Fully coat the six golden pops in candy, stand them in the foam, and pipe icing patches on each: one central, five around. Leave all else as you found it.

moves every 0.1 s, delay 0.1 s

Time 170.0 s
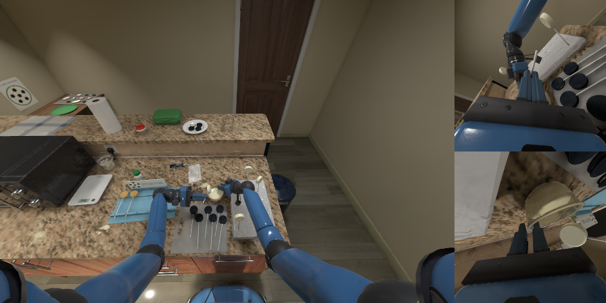C543 R487701384437562546429478433015e542648280 L472679353599512502490586450003e433648278

hold
hold
hold
hold
hold
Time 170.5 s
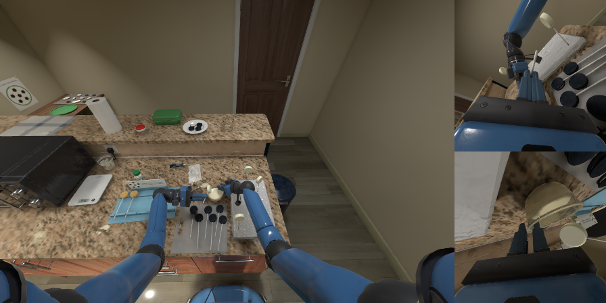C543 R487701384437562546429478433015e542648280 L472679353599512502490586450003e433648278

hold
hold
hold
hold
hold
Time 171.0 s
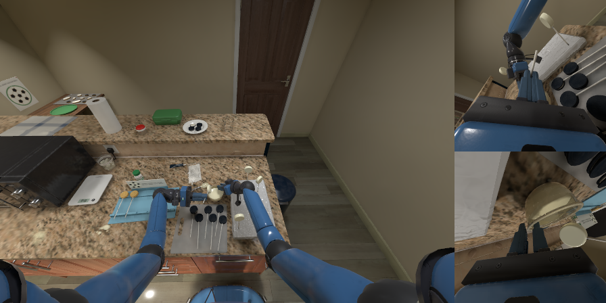C543 R487701384437563546429478433015e542648280 L472679353599512502490586450003e433648278

hold
hold
hold
hold
hold
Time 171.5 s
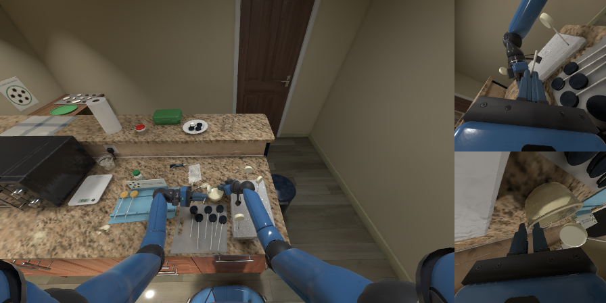C543 R487701384437563546429478433015e542648280 L472679353599512502490586450003e433648278

hold
hold
hold
hold
hold
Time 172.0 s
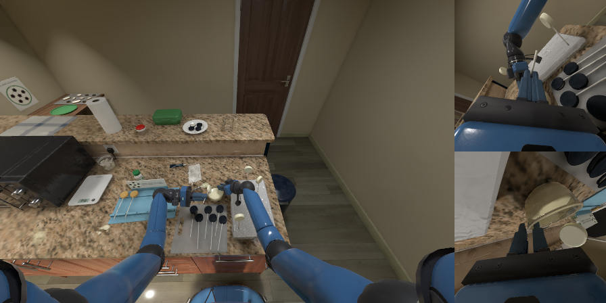C543 R487701384437563546429478433015e542648280 L472679353599512502490586450003e433648278

hold
hold
hold
hold
hold
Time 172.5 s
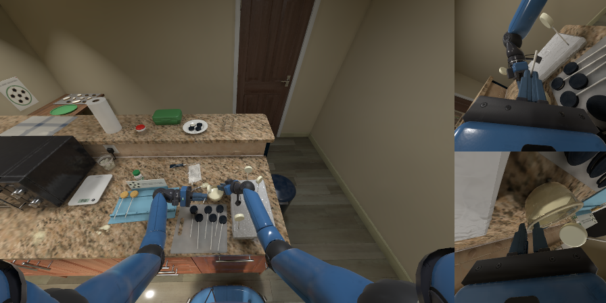C543 R487701384437563546429478433015e542648280 L472679353599512502490586450003e433648278

hold
hold
hold
hold
hold
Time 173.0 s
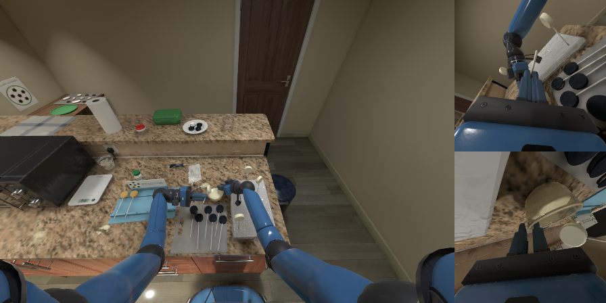C543 R487701384437563546429478433015e542648280 L472679353599512502490586450003e433648278

hold
hold
hold
hold
hold
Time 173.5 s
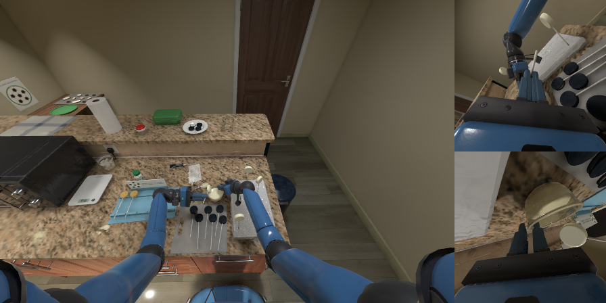C543 R487701384437563546429478433015e542648280 L472679353599512502490586450003e433648278

hold
hold
hold
hold
hold
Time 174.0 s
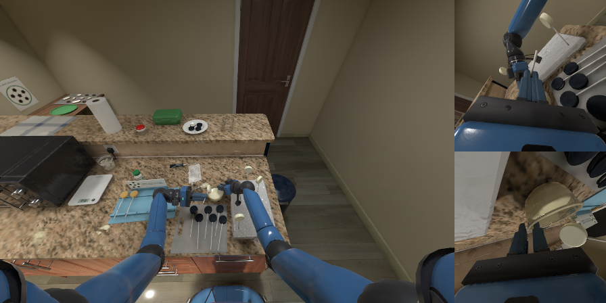C543 R487701384437563546429478433015e542648280 L472679353599512502490586450003e433648278

hold
hold
hold
hold
hold
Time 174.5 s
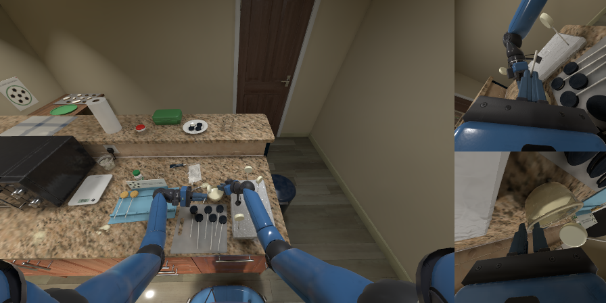C543 R487701384437563546429478433015e542648280 L472679353599512502490586450003e433648278

hold
hold
hold
hold
hold
